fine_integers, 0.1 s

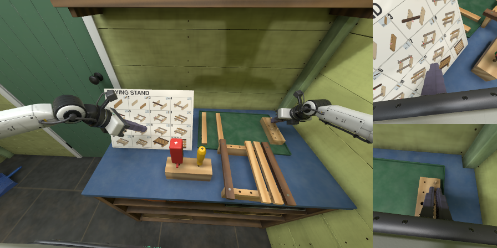R 720 -456 860, 58 -3 -81, -6 -100 0, 6. L 510 232 952, 48 -41 -77, -65 -76 0, 0. Base. Head 5 45. Camera 151 7 1358, 71 6 -71, 9 -100 0
71954,-45641,86037,29713,-824,9610,618,50966,23222,95171,25825,-9640,9263,0,0,0,0,884,7844

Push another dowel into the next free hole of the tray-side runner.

71951,-45633,86378,29718,-819,9593,0,50962,23213,95179,25826,-9640,9264,7,-2,-3,0,886,7838
